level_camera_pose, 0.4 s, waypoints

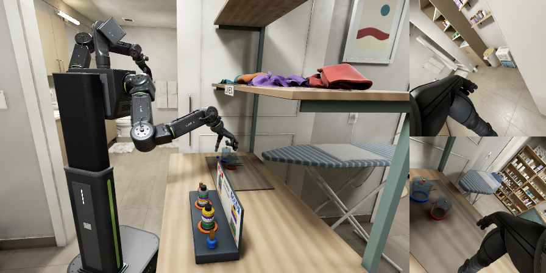R 109 317 911, 0 100 0, 97 1 25, 81, tips 13 -8 104, 20 86 105, 6 86 106, -8 34 55, -18 33 50. L -406 1 1450, 0 100 0, -31 0 -95, 81, tips 13 10 103, 18 -89 104, 3 -90 105, -11 -90 102, -24 -88 86. Base. Camera 493, 1 27 96, 100 -2 0
R527579478500600500597501525081t500500500i500500500m500500500r500500500l500500500 L399500612500600500469500405081t500500500i500500500m500500500r500500500l500500500 B500500500

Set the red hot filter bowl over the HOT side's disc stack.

R541593514500600499587501550081t500499500 L399500613
